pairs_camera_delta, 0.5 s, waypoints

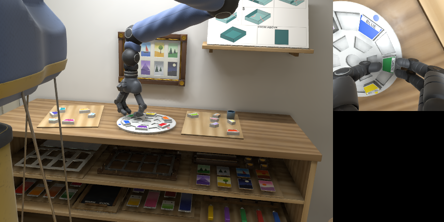R -161 19 1459, -3 95 30, -79 -20 57, 32, tips 0 -28 159, 15 27 160, -15 27 160. Base. Camera 1263, 3 -96 -29

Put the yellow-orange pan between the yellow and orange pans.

position x=-36 y=-26 z=+4 rotation rx=+0.0 ry=+4.5 rz=+1.5 grip=+2 thumb thumb_x=+0 thumb_y=-2 thumb_z=+0 index index_x=+0 index_y=+2 index_z=+0 middle middle_x=+0 middle_y=+0 middle_z=+0
